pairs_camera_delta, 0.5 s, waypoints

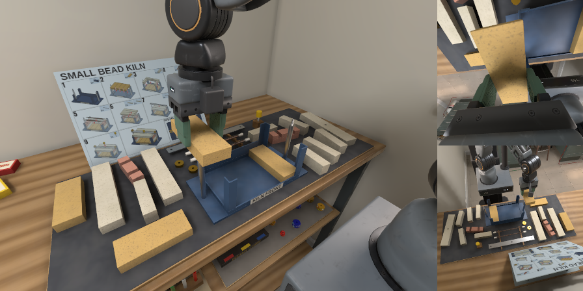R -34 -24 370, -5 84 54, 85 -25 46, 56. Base. Camera 410, -1 -82 -57

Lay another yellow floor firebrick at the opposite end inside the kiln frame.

position x=+73 y=+33 z=+82 rotation rx=-0.5 ry=-0.4 rz=+0.6 grip=-15 | base forward=+0 left=+0 turn_left=+0.0
